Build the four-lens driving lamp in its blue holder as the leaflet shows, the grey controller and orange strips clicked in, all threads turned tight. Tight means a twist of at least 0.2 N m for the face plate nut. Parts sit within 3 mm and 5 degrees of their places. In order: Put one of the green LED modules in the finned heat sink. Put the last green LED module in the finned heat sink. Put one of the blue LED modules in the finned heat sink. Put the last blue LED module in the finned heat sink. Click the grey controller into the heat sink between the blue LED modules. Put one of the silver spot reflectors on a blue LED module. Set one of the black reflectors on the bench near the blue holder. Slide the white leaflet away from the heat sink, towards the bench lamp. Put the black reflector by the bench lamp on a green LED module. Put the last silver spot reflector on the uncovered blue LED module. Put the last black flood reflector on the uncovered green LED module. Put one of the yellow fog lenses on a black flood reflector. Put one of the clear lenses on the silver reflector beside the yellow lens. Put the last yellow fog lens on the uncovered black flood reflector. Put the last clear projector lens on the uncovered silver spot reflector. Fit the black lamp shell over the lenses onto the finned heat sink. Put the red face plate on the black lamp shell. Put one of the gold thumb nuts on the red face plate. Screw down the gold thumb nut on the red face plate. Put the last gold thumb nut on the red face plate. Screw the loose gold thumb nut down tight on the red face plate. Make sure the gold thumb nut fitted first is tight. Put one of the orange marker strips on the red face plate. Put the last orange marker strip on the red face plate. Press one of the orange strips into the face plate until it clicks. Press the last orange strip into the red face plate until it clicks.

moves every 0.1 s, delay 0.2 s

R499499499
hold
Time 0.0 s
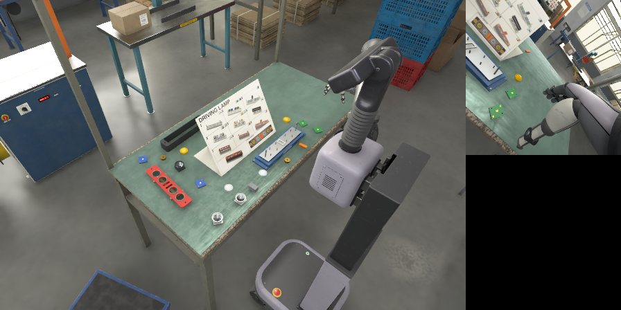C548 R627729554500600500426500567081t513490603i518589604m503590605r489590602e623636491

Ri501500500r500491501
Rm501500500r500464495
Ri502500500m502500500r502446473
Rr502457456
Rr502481461
Rr501497479
hold
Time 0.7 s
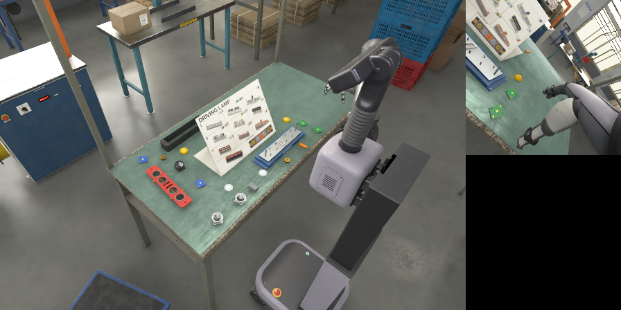C548 R627729554500600500426500567081t513490603i520589604m505590605r491536577e623636491

Rr500500497
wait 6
R499499498
hold
hold
hold
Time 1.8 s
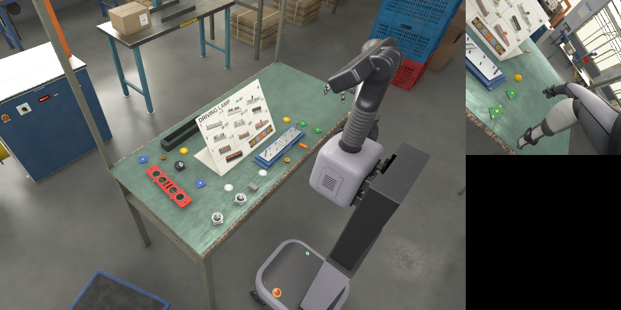C548 R627729554500600500426500567081t513489603i520589604m505590605r492534555e623635491

hold
R500500500500500499500
R501502499500500497500
R502506499500500494500e500501501
R503511498501500491500e501501501
R504514499501500488500e501501501
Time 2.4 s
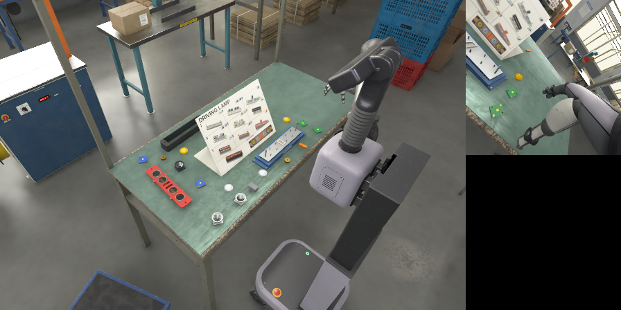C548 R627730554502600500426501567081t513489603i520589604m505590605r492534555e623635491

R507517499502499484500e499501502
R508518499502498481500e499502502
R510518499503498478500e498502502
R511517499504497475500e498502502
R512514501506496473500e497502502
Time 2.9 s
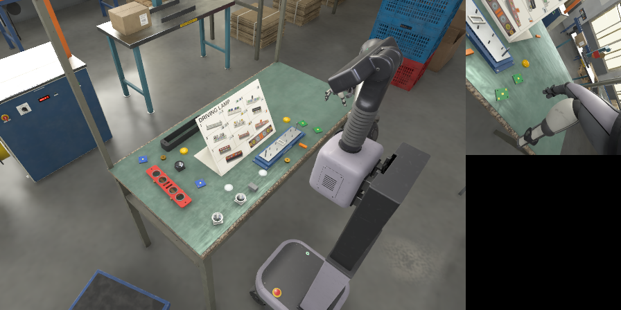C548 R631737554523597502427516567081t513489603i520589604m505590605r492534555e623636492

R511510502508494471500e497502503
R510505505510493469500e497502503
R508498507512492468500e497502503
R504491509515491467500
R498484512518490468500
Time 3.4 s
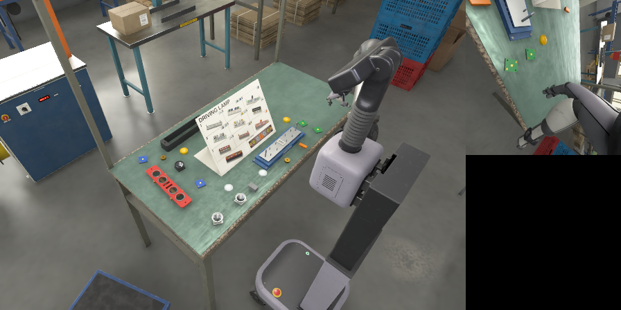C548 R637741556560579515434538564081t513489603i520589604m505590605r492534555e622636492

R481485510519490474500e500506506
R451499502516494489500e508513511
R423513490510500507500e517520515
R408517479505504520500e523525517
R408510473501507525500e525526516
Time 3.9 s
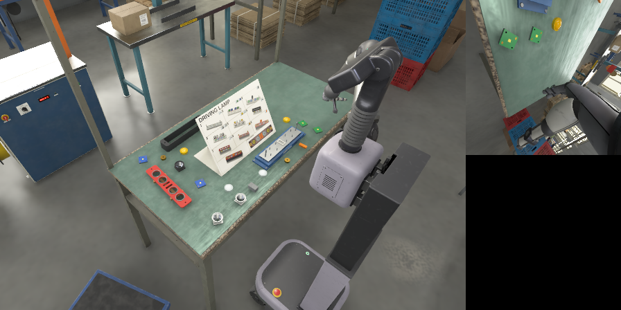C548 R629738560579548538441544567081t513489603i520589604m505590605r492534555e621638494

R411499467498508528500e526526514
R415489463493508531500e527526511
R419480459489507533500e528526508
R426471459487506533500e527527506
R436463460487505531500e526525504
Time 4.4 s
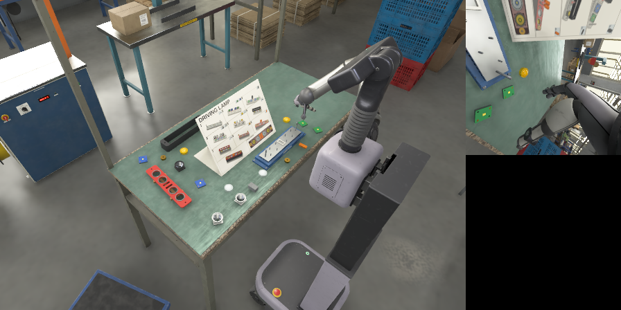C548 R590740547559575530436521574081t513489603i520589604m505590605r492534555e631649501

R447458463487504528500e524523502
R457456466488503525500e521522501
R466457470489502522500e518521501
R475459474491501520500e516520500
R482464479493500516500e514517500
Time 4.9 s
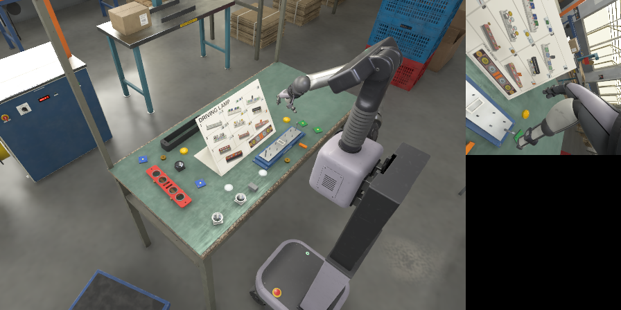C548 R564725530523597510435507576081t513489603i520589604m505590605r492534555e641659503

R488470483494500513500e511513499
R492477487495500509500e508509499
R494484491497500506500e504507500
Re503504500
R498497497
